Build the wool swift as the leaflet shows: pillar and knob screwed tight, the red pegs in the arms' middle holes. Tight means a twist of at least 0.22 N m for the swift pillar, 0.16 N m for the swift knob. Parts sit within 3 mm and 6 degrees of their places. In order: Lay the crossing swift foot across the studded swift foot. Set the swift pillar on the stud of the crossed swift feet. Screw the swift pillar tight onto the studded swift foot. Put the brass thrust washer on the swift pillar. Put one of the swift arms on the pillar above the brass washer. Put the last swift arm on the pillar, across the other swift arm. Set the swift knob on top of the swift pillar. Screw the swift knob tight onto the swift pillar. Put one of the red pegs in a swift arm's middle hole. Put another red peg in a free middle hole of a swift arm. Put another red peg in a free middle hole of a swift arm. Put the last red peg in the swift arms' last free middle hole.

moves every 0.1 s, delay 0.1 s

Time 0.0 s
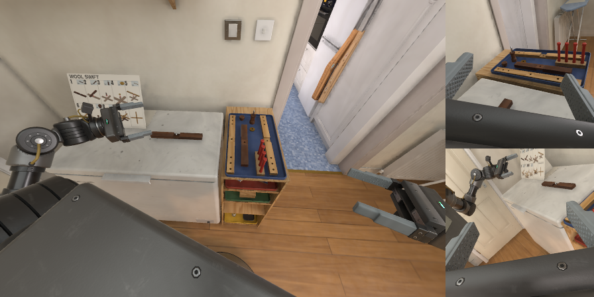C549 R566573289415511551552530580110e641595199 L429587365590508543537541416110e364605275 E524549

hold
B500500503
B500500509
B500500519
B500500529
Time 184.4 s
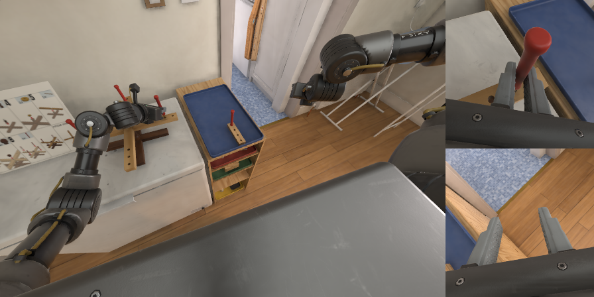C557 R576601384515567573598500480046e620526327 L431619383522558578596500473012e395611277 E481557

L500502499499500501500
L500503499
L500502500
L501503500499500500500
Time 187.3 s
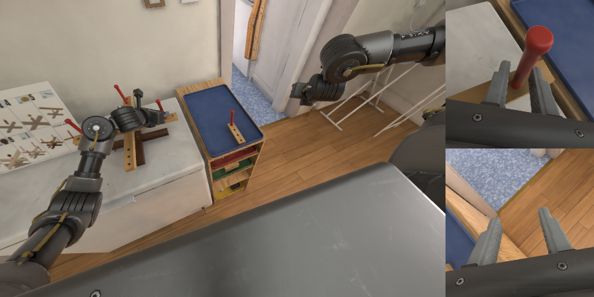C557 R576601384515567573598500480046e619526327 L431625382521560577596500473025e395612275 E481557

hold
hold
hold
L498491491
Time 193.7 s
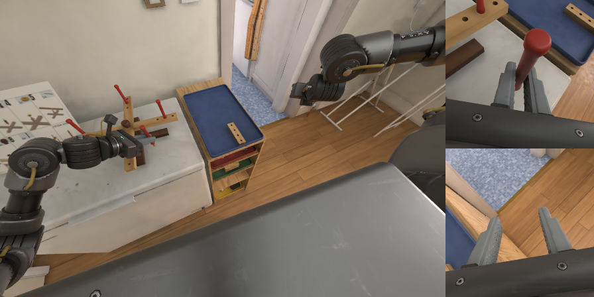C557 R576601384515567573598500480046e620526327 L427619341547559566582499442012e369608251 E481557

L454493474
L464501479
L476508486
L488507494
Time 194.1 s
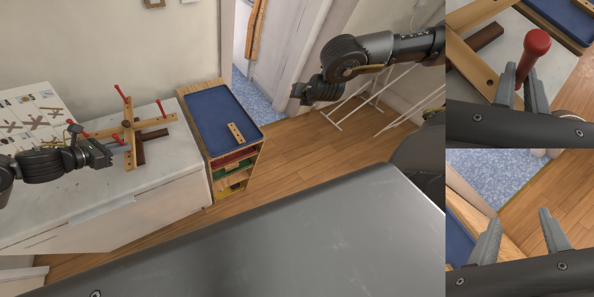C557 R576601384515567573598500480046e620526328 L409618331547559566581499442012e358602235 E481557

hold
hold
L500500500
hold
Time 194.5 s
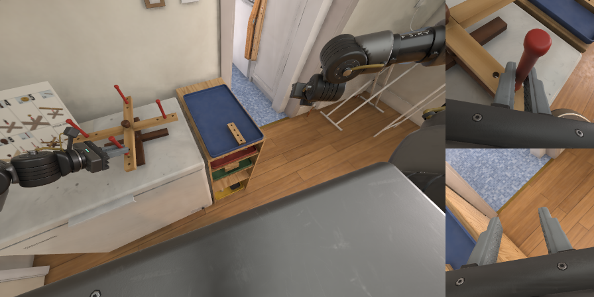C557 R576602384515567573598500480046e619526327 L407619330547559566581499442012e357602231 E481557

L499501499501500501500
L498501499
L499502499
L500503500
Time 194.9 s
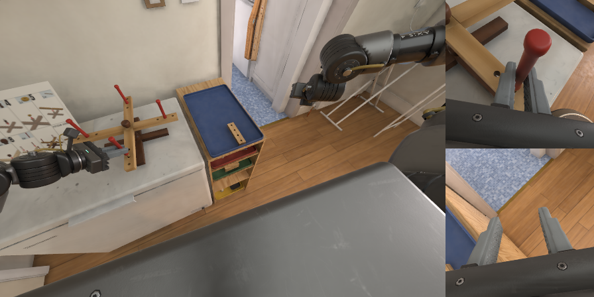C557 R576601384515567573598500480046e620526327 L407619330547559566581500442012e357602231 E481557

L500503499
L500502499
L500502500
L500502502
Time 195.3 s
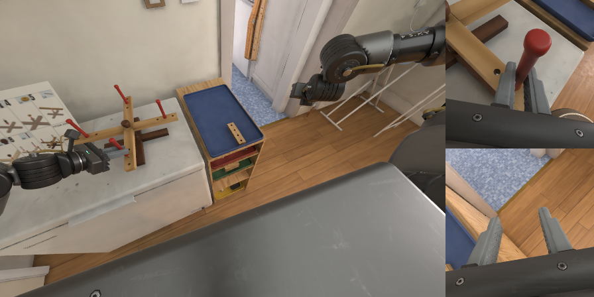C557 R576601384515567573598500480046e620526327 L407620329547559566581500442012e357602230 E481557

L500502501
L500502500
L500503499
L500503499
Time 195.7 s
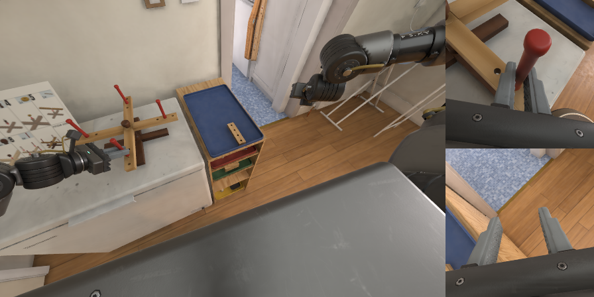C557 R576601384515567573598500480046e619526327 L407621330547559566581500442012e358603230 E481557

L500503500
L500504500
L500504500
L500504500
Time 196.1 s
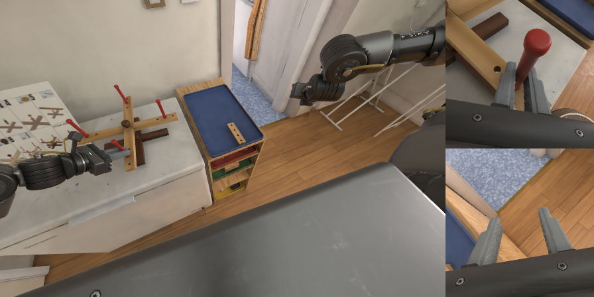C557 R576601384515567573598500480046e620526327 L407623330547559566581500442012e358603229 E481557

L500503500
L500502499
L500501500
hold
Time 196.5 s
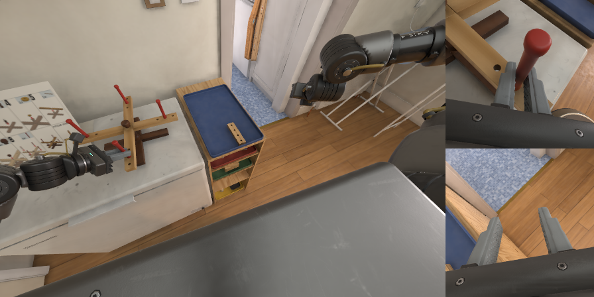C557 R576601384515567573598500480046e620526327 L407624329547559566581500442012e359604229 E481557

L500500500
hold
L500500500500500500514
L500500500500500500513
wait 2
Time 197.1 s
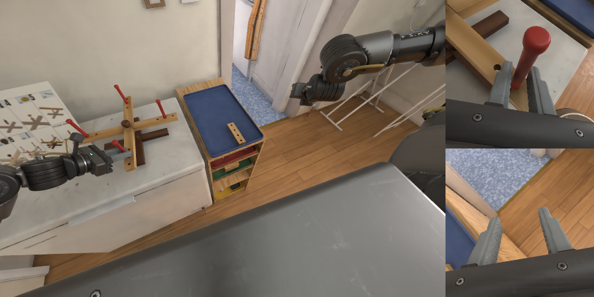C557 R576601384515567573598500480046e620526327 L407624330547559566581500442025e359604229 E481557

hold
hold
hold
hold
